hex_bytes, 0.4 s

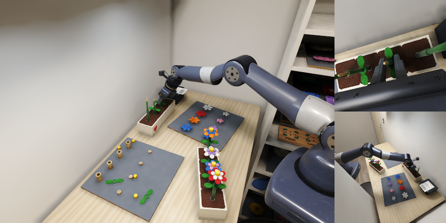R -43 616 993, -45 86 22, 43 0 90, 20. Base. Camera 733, 0 57 82, 100 1 0

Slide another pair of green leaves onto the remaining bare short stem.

7FE803811800800800BA7800800800
